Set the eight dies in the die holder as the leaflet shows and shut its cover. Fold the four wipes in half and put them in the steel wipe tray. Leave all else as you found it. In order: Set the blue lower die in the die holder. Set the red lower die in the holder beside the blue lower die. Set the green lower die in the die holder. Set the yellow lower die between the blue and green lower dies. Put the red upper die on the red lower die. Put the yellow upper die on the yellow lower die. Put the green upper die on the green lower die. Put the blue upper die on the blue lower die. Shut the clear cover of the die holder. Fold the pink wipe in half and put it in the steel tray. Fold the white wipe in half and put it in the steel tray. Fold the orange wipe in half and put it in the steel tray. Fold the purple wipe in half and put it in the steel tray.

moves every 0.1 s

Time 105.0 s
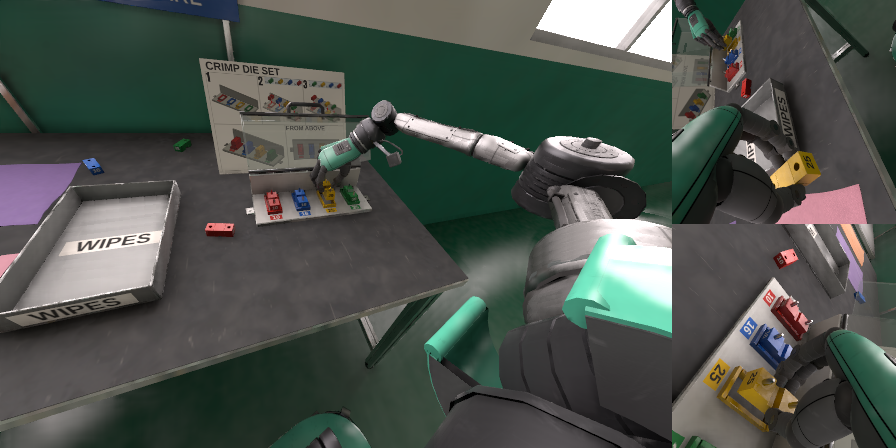C544 R505590378489597522408499462018t515530624i523563625m506562625r490543556l478542551e584532316 L383568254486597522415500447018t517471624i525438625m508438625r489457556l478458551e392541157 E463533

R500506502501500500500
hold
hold
hold
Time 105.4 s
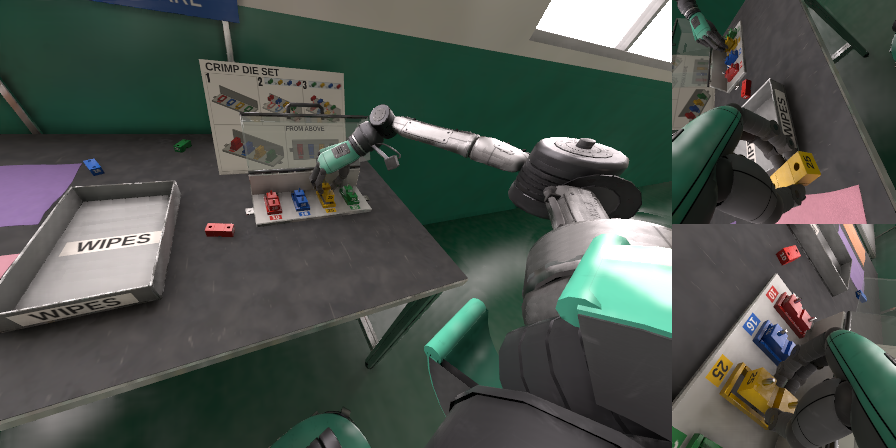C544 R504591379489597523408499462018t515530624i523563625m506562625r490543556l478542551e583532317 L383568254486597522415500447018t517471624i525438625m508438625r489457556l478458551e391541157 E463533

R500500500499500500500
R499501499497499501500
R499502499t501535484m500481491
R500502499499500500500
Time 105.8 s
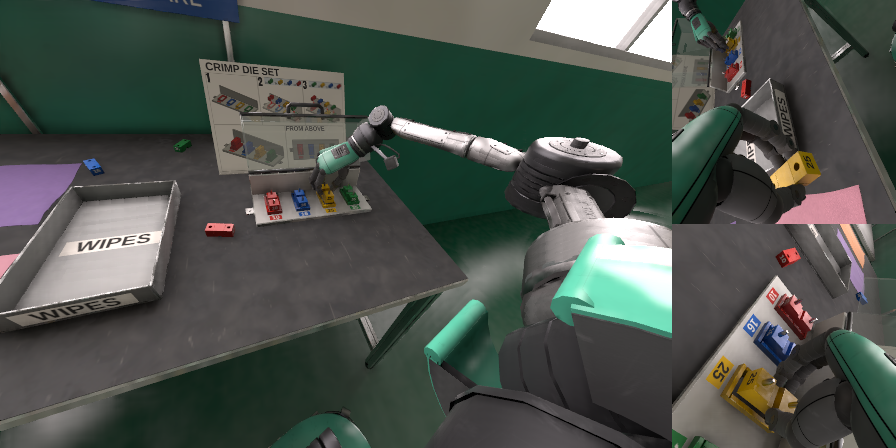C544 R504592378488597520408497461018t514530624i523562625m507563626r490543556l478542551e582533318 L383568254486597522415500447018t517471624i525438625m508438625r489457556l478458551e391541157 E463533

R501502499
R501503499
R500503499t504535484i498483493m496479490
R500504500
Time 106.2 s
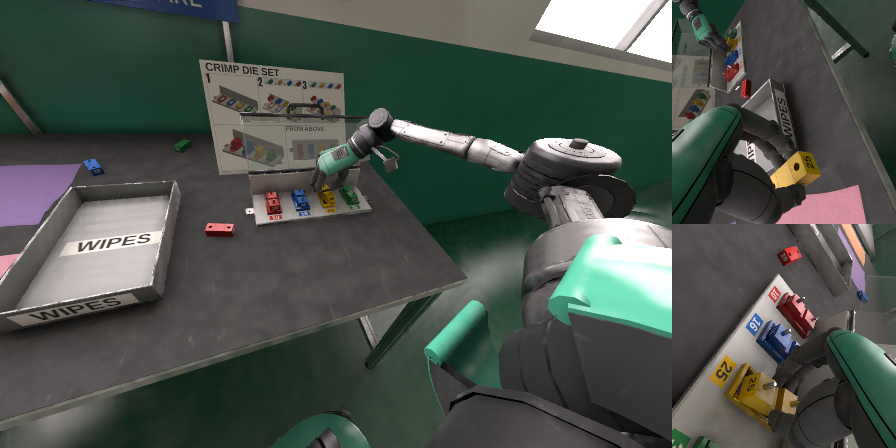C544 R504593378489597520408497461017t511530623i523561625m505563626r490543556l478542551e582533318 L383568254486597522415500447018t517471624i525438625m508438625r489457556l478458551e391541157 E463533

Rt507535484
hold
hold
Rt505536484m503482491
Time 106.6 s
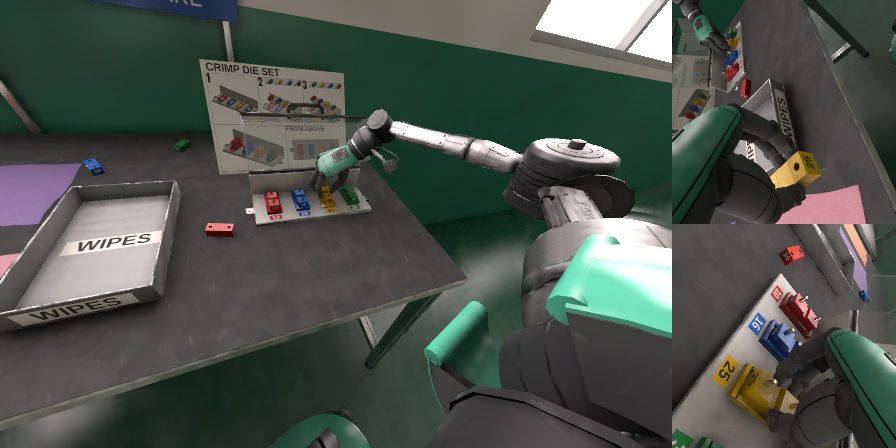C544 R504594378489597520408497461018t514529624i523562625m502561626r490543556l478542551e582533318 L383569254486597522415500447018t517471624i525438625m508438625r489457556l478458551e391541157 E463533

R500500500t503528490i499486495m503485493
Rt501510497i500495498m501495498 Lt505461481i495521491
Rt499500500i500501500m499500500
Rt500499500i499502500m498501500
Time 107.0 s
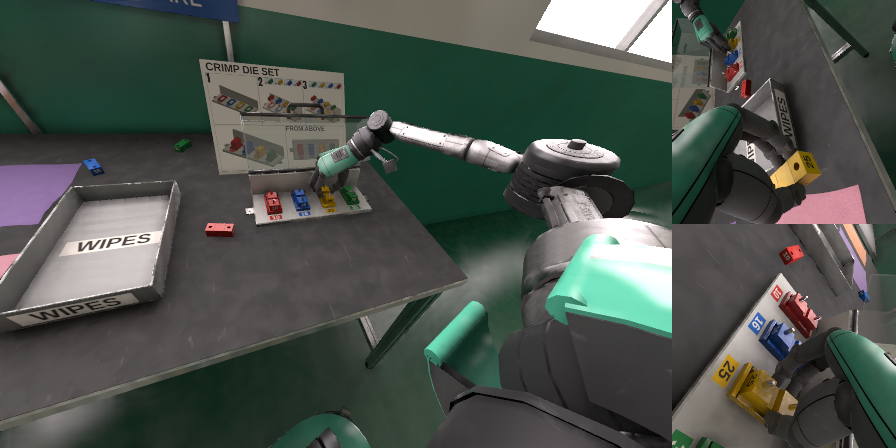C544 R504594378489597520408497461021t514527624i524563625m503562626r490543556l478542551e582533318 L383568254486597522415500447018t517471624i525438625m508438625r489457556l478458551e391541157 E463533

Rt500499500i499503501m499502500
Rt500499499i500503500m499502499
Rt500496499i500506500m499506499r500499501l500499501
Rt501490500i500511500m501511500r500499502
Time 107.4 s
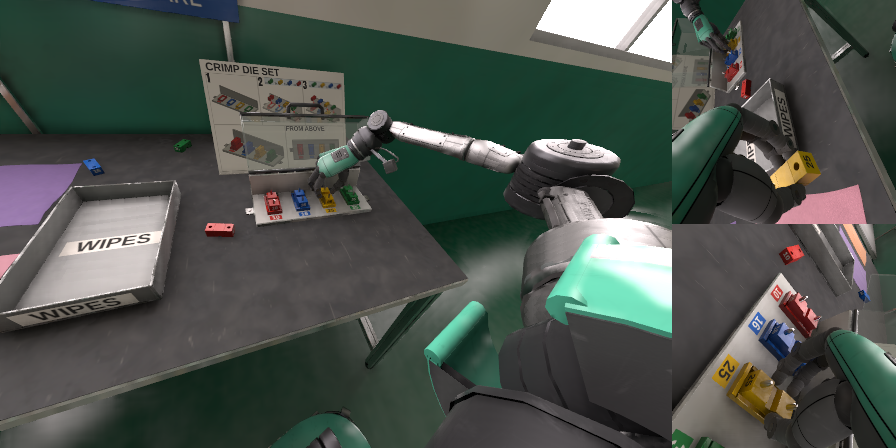C544 R504594378489597520408497461028t513524624i523568625m501567625r490543556l478541551e582533318 L383568254486597522415500447018t517471624i525438625m508438625r489457556l478458551e391541157 E463533

Rt501491500m503511500r500498506l500499504
Rt501495501i500506500r500499504l501499503
Rm503503500r500497505l501499506
Rm502501500r500498504
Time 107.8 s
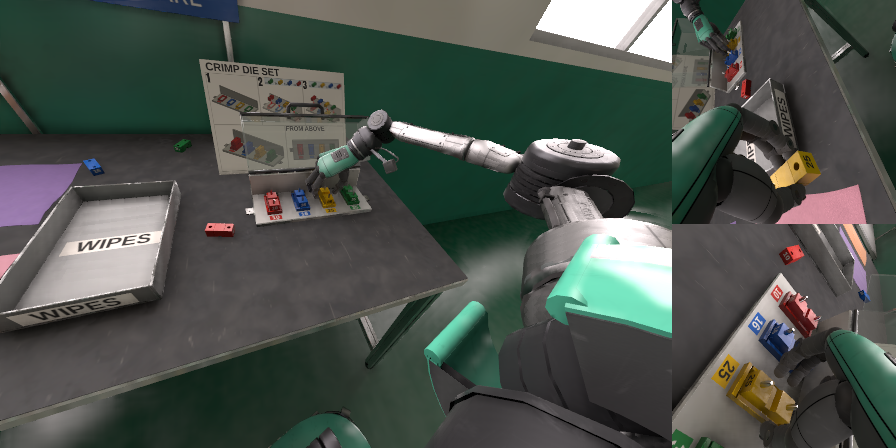C544 R504594378489597520408497461044t514517624i523576625m505576625r490540562l479540556e582533318 L383568254486597522415500447018t517471624i525438625m508438625r489457556l478458551e391541157 E463533

Rl500499504
R501498499t501498500i501502500m501502500l500500502
R501493499t500497500i501504500m501503500r500501501
R500486499t500497500r500501501
